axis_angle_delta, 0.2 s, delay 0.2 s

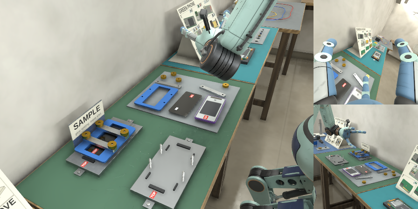R 378 18 282, 41 -91 -7, -90 -40 -17, 142, tips 0 -82 147, 71 41 147, -71 41 147. Base. Camera 137 805 554, 40 -73 -56, -88 -47 -2

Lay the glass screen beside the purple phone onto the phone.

position: 0.0 0.0 -2.3
base: 0.0 0.0 0.0
